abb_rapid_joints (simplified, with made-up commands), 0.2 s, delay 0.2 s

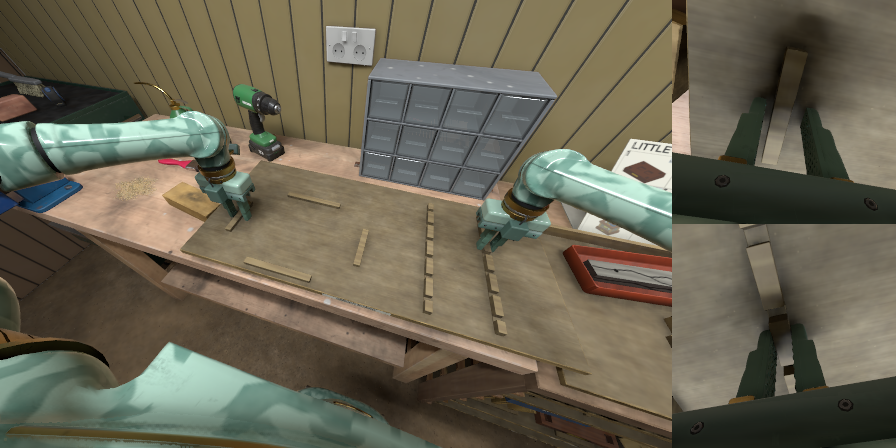R joints 88 39 -91 83 115 -99 74, 541 -234 79, -2 1 -100, 1 -100 -1, 15. L joints 98 69 -103 106 117 -95 66, 442 373 102, -2 -1 -100, 0 -100 1, 32. Torso joints 332. Base. Head 17 50. Camera 141 23 524, 61 19 -77, 29 -96 0
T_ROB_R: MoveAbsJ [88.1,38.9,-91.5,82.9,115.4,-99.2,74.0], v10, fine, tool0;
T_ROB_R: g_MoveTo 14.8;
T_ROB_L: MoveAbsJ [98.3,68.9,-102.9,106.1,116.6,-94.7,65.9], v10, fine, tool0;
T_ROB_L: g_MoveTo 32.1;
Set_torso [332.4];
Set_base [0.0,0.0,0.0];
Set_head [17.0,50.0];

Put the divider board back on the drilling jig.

T_ROB_R: MoveAbsJ [88.0,38.9,-91.7,82.8,114.9,-99.3,74.0], v10, fine, tool0;
T_ROB_R: g_MoveTo 0.3;
T_ROB_L: MoveAbsJ [98.2,68.8,-102.9,105.9,116.3,-94.5,65.7], v20, fine, tool0;
T_ROB_L: g_MoveTo 0.2;
